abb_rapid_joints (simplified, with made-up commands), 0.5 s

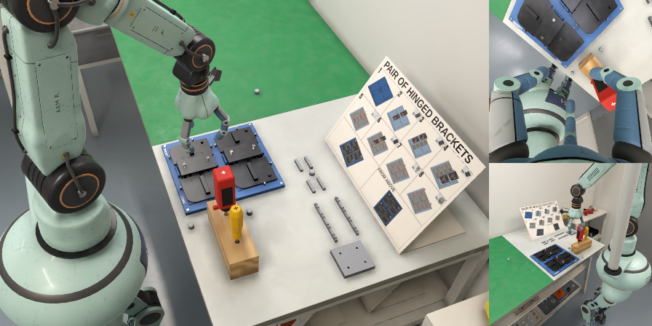R joints -20 -3 136 -1 41 98, 286 110 1049, 2 3 -100, 21 -98 -3, 71, tips 0 -46 147, 37 21 147, -37 22 147. Torso joints 310. Base. Camera 72 -754 1927, 24 63 -74, 93 -36 -1
MoveAbsJ [-20.1,-2.7,135.7,-0.8,40.6,98.3], v10, fine, tool0;
g_MoveTo 71.5;
Set_thumb [0.0,-45.8,147.1];
Set_index [36.6,21.0,146.9];
Set_middle [-37.4,21.5,147.1];
Set_torso [309.7];
Set_base [0.0,0.0,0.0];

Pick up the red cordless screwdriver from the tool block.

MoveAbsJ [-3.5,-1.8,135.0,-0.7,41.5,95.9], v200, fine, tool0;
g_MoveTo 63.1;
Set_thumb [0.0,-43.8,146.3];
Set_index [34.3,19.7,146.1];
Set_middle [-34.6,19.7,146.3];
